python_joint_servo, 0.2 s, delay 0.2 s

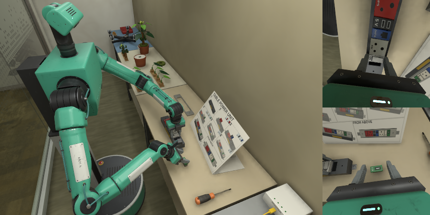R joints 2 45 -25 115 -158 51 28, 556 -293 80, 69 17 -70, 24 -97 0, 60. L joints 53 2 -76 74 50 -90 -14, 553 -92 53, 1 1 -100, 99 16 1, 43. Torso joints 733. Base. Camera 362 -911 942, 10 78 -62, 99 -16 -4
right.servo_j([0.037, 0.790, -0.445, 2.002, -2.763, 0.887, 0.487])
right.gripper.move(0.060)
left.servo_j([0.918, 0.031, -1.319, 1.290, 0.876, -1.577, -0.237])
left.gripper.move(0.043)
torso.move(0.733)
base.move(0.000, 0.000, 0.000)

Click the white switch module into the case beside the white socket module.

right.servo_j([0.035, 0.790, -0.444, 2.002, -2.764, 0.886, 0.488])
left.servo_j([0.918, 0.030, -1.319, 1.285, 0.876, -1.574, -0.240])
left.gripper.move(0.060)
